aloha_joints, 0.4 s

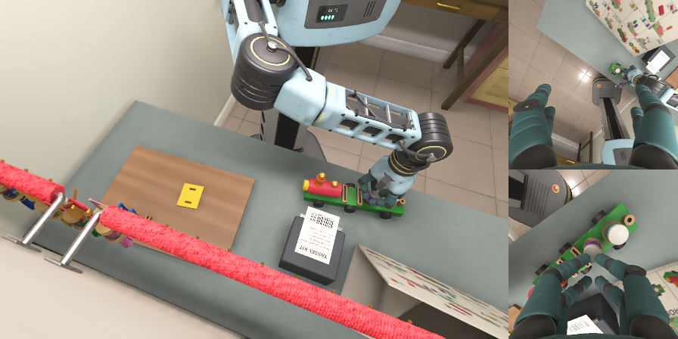R joints 89 12 -103 80 91 -77 42, 485 -3 865, 0 -1 -100, 90 44 0, 5, tips 19 -11 132, 19 10 132, -19 10 131, -19 -10 131. L joints 140 11 -139 40 -34 109 -74, 540 207 1260, 0 0 -100, 0 -100 0, 112, tips 19 66 131, 19 -66 131, -19 -66 131, -19 66 131. Torso joints 681. Base. Camera 694 -369 1463, -49 14 -86, 23 97 3
[2.435, 0.191, -2.427, 0.694, -0.600, 1.898, -1.286, 1.00, 0.019, 0.066, 0.131, 0.019, -0.066, 0.131, -0.019, -0.066, 0.131, -0.019, 0.066, 0.131, 1.548, 0.204, -1.802, 1.389, 1.581, -1.342, 0.733, 0.05, 0.019, -0.011, 0.132, 0.019, 0.010, 0.132, -0.019, 0.010, 0.131, -0.019, -0.010, 0.131, 0.681, 0.000, 0.000, 0.000]

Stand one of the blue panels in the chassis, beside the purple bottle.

[2.445, 0.201, -2.427, 0.725, -0.599, 1.883, -1.276, 1.00, 0.019, 0.066, 0.131, 0.019, -0.066, 0.131, -0.019, -0.066, 0.131, -0.019, 0.066, 0.131, 1.624, 0.421, -1.800, 1.583, 1.566, -1.375, 0.607, 0.13, 0.019, -0.015, 0.131, 0.019, 0.016, 0.131, -0.019, 0.015, 0.131, -0.019, -0.015, 0.131, 0.685, 0.000, 0.000, 0.000]
